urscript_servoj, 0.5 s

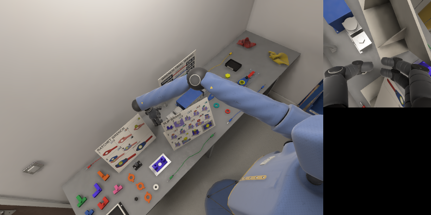R joints 99 -9 -137 58 -70 39 10, 861 49 992, -21 -22 -95, -80 60 4, 16, tips 0 -20 158, 15 18 160, -15 18 160. Torso joints 869. Base. Camera 245 345 2245, 47 -26 -85, -67 -73 -14
servoj([1.7303, -0.1640, -2.3980, 1.0054, -1.2252, 0.6752, 0.1679])
rq_move(228)
set_thumb([0.000, -0.020, 0.158])
set_index([0.015, 0.018, 0.160])
set_middle([-0.015, 0.018, 0.160])
set_torso([0.869])
set_base([0.000, 0.000, 0.0000])

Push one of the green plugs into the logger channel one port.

servoj([1.6038, -0.1949, -2.3960, 0.9565, -1.2387, 0.5505, 0.0188])
set_index([0.015, 0.019, 0.160])
set_middle([-0.015, 0.019, 0.160])
set_torso([0.868])
set_base([0.000, 0.000, 0.0004])
